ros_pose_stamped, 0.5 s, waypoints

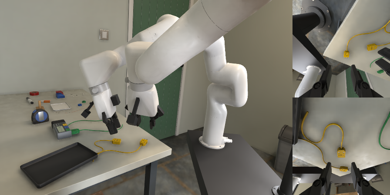R 519 -134 77, -36 -1 -93, 2 -100 0, 46. L 389 -78 133, -10 -35 -93, 96 -27 0, 46. Camera 346 529 382, 7 -96 -26, -99 -9 6
right_pose: {position: {x: 0.5189, y: -0.1345, z: 0.0768}, orientation: {x: 0.983, y: 0.009, z: -0.184, w: 0.003}}
right_gripper: {position: 0.0462}
left_pose: {position: {x: 0.3890, y: -0.0781, z: 0.1330}, orientation: {x: 0.783, y: 0.595, z: -0.146, w: 0.112}}
left_gripper: {position: 0.0460}

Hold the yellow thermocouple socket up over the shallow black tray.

right_pose: {position: {x: 0.5183, y: -0.1351, z: 0.0286}, orientation: {x: 0.983, y: 0.008, z: -0.183, w: 0.002}}
left_pose: {position: {x: 0.3891, y: -0.0782, z: 0.1331}, orientation: {x: 0.783, y: 0.595, z: -0.146, w: 0.112}}
